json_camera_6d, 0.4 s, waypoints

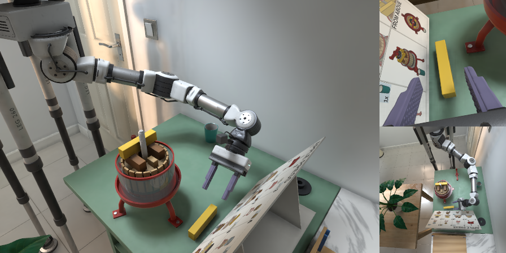R 74 184 727, -46 87 -17, -79 -32 52, 56. Base. Camera 646, -2 -83 -55
{"arm": {"position": [0.074, 0.184, 0.727], "rotation": [-0.400, -0.374, -0.837, -0.792, -0.320, 0.521], "gripper": 0.056}, "base": [0.000, 0.000, 0.000]}

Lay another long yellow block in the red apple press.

{"arm": {"position": [0.060, 0.227, 0.731], "rotation": [-0.390, -0.376, -0.840, -0.792, -0.329, 0.515], "gripper": 0.044}, "base": [0.000, 0.000, 0.000]}
